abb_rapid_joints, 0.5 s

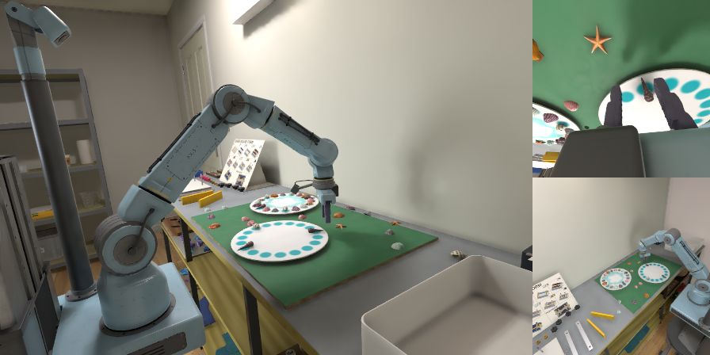R joints -7 41 -12 86 -8 63 6, 634 -1 906, -1 0 -100, -51 -86 0, 41. Torso joints 466. Camera 58 -699 1221, 46 86 -20, 87 -49 -9
MoveAbsJ [-7.1,41.1,-11.6,86.2,-7.7,63.4,6.1], vmax, fine, tool0;
g_MoveTo 41.4;
Set_torso [466.0];

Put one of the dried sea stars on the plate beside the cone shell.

MoveAbsJ [-7.7,52.9,-15.8,65.8,-6.7,74.3,18.5], vmax, fine, tool0;
g_MoveTo 44.4;
